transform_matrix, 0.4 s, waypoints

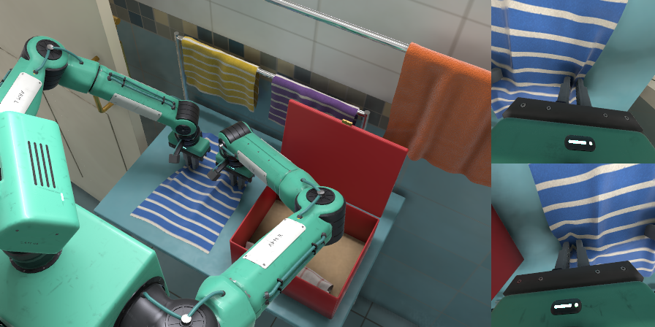R 612 7 14, -1 1 -100, -2 100 1, 14. L 602 159 13, 0 1 -100, -4 100 1, 13. Base. Camera -87 -480 1328, 48 31 -82, 53 -85 -1
right matrix: -1.000 -0.024 -0.007 0.612 -0.024 1.000 0.007 0.007 0.007 0.007 -1.000 0.014; gripper: 0.014
left matrix: -0.999 -0.037 0.001 0.602 -0.037 0.999 0.008 0.159 -0.001 0.008 -1.000 0.013; gripper: 0.013
base: 0.000 0.000 0.000

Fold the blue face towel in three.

right matrix: -1.000 -0.027 -0.004 0.612 -0.027 1.000 0.008 0.013 0.004 0.008 -1.000 0.011; gripper: 0.000
left matrix: -1.000 -0.027 -0.007 0.602 -0.027 1.000 0.012 0.154 0.006 0.012 -1.000 0.009; gripper: 0.000
